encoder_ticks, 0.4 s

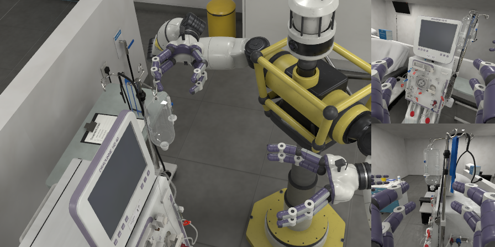R joints 75 51 -23 138 -110 65 -49, 572 -168 1450, 71 71 -4, 71 -71 1, 110, tips 29 -74 234, 29 62 234, -29 62 234, -29 -62 234. L joints 44 47 22 144 -100 84 -57, 540 371 1377, 83 -55 -7, -54 -83 15, 202, tips 29 117 235, 29 -117 234, -29 -117 234, -29 117 234. Torso joints 570. Camera 1163 1000 2607, -32 -61 -73, -83 55 -10
2901,2629,1786,3620,796,2783,1487,110,29,-74,234,29,62,234,-29,62,234,-29,-62,234,2543,2581,2300,3681,908,3009,1400,202,29,117,235,29,-117,234,-29,-117,234,-29,117,234,570

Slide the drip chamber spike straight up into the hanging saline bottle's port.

3070,2475,1625,3627,564,3003,1681,74,29,-55,234,29,43,234,-29,43,234,-29,-43,234,2540,2578,2304,3680,910,3007,1396,202,29,117,235,29,-117,234,-29,-117,234,-29,117,234,570
